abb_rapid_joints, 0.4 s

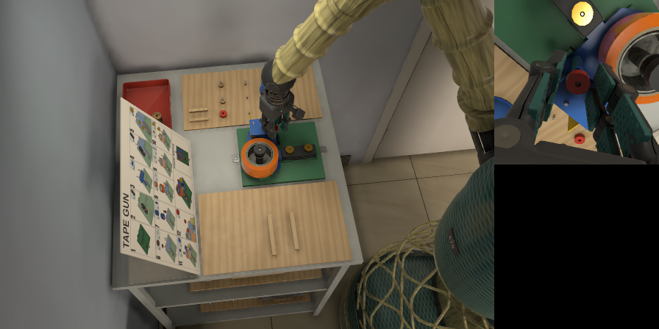R joints 149 9 -20 125 7 -23 30, 563 -415 108, 0 0 -100, 85 53 0, 33. Torso joints 662. Base. Camera 682 320 1286, -2 -46 -89, -100 7 -1
MoveAbsJ [149.2,8.8,-19.8,124.9,7.3,-23.3,29.7], vmax, fine, tool0;
g_MoveTo 33.3;
Set_torso [661.7];
Set_base [0.0,0.0,0.0];

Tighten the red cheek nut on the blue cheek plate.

MoveAbsJ [151.6,16.5,-15.4,124.8,-15.9,-24.2,0.7], vmax, fine, tool0;
Set_base [-0.1,0.0,0.0];
